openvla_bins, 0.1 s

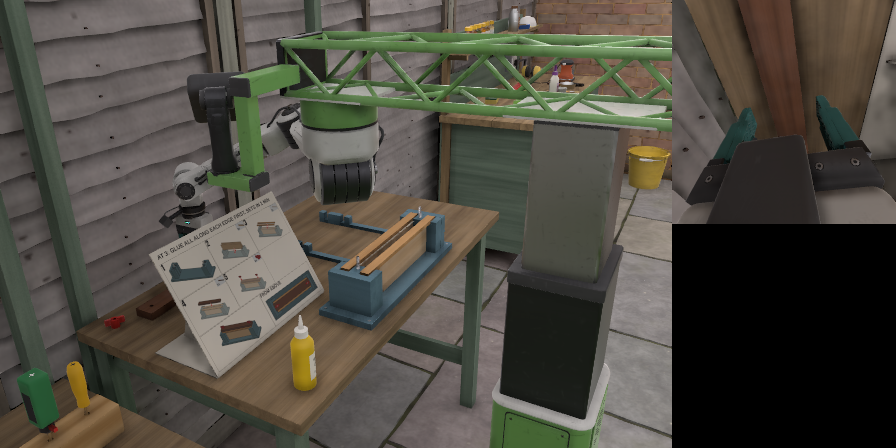R -380 86 1662, 4 92 39, 87 16 -47, 78. Base. Camera 800, -4 -92 -39

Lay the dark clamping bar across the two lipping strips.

128 140 131 128 128 128 212 128 128 128
